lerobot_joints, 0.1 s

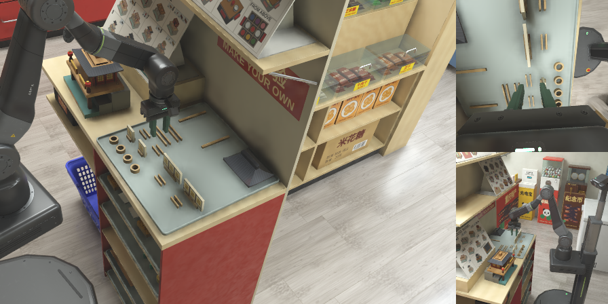R joints 9 34 89 0 57 91, 517 -138 130, 0 1 -100, -98 19 0, 32. Torso joints 487. Base. Camera -240 -1009 1179, 57 44 -69, 70 -70 12
{"j1.pos": 9.1, "j2.pos": 33.8, "j3.pos": 89.1, "j4.pos": 0.4, "j5.pos": 57.1, "j6.pos": 91.4, "grip.pos": 29, "t1.pos": 487.0, "forward.pos": 0.0, "left.pos": 0.0, "turn_left.pos": 0.0}

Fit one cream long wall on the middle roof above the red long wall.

{"j1.pos": 14.9, "j2.pos": 36.4, "j3.pos": 87.8, "j4.pos": -0.2, "j5.pos": 55.9, "j6.pos": 85.3, "grip.pos": 29, "t1.pos": 487.0, "forward.pos": 0.0, "left.pos": 0.0, "turn_left.pos": 0.0}
